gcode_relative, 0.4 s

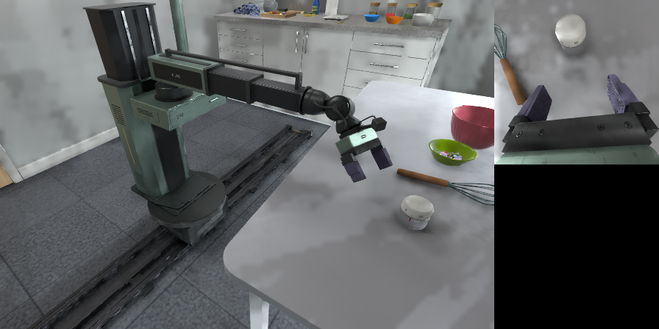R 886 -63 70, 69 -29 -66, -39 -92 0, 94. Camera 963 -703 496, -49 65 -58, 81 59 -2

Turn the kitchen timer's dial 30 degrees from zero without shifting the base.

M2
